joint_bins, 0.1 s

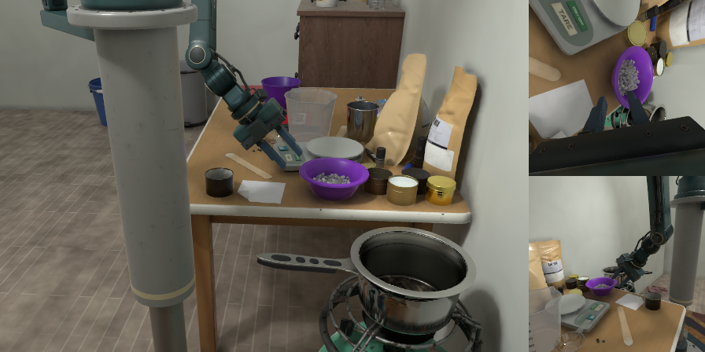R joints -38 90 113 45 -19 13, 342 29 584, 44 -50 -74, 50 -55 67, 36. Camera -326 -654 986, 60 68 -43, 75 -66 0

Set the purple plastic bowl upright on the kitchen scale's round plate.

134 132 121 128 126 122 83
